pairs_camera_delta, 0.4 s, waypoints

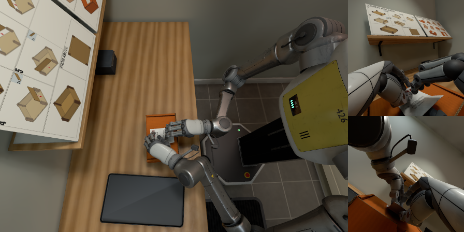R -17 81 709, -86 23 46, -51 -25 -82, 24, tips 15 30 134, 24 69 135, 7 69 135, -11 69 131. L -79 93 720, -24 -32 92, 88 34 35, 13, tips 16 -38 134, 25 -66 135, 6 -66 135, -11 -67 131. Base. Camera 814, 3 -34 -94

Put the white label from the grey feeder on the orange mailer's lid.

R: position x=-4 y=-1 z=-4 grip=+15 thumb thumb_x=-1 thumb_y=-9 thumb_z=+0 index index_x=+0 index_y=+6 index_z=+0 middle middle_x=+0 middle_y=+7 middle_z=+0 ring ring_x=+0 ring_y=+7 ring_z=+0 | L: position x=+0 y=+3 z=+7 rotation rx=+0.0 ry=+0.7 rz=-0.4 grip=+14 thumb thumb_x=-3 thumb_y=+15 thumb_z=+2 index index_x=+0 index_y=+0 index_z=+0 middle middle_x=+0 middle_y=+0 middle_z=-1 ring ring_x=-1 ring_y=+1 ring_z=+0 | base forward=+0 left=+0 turn_left=+0.0
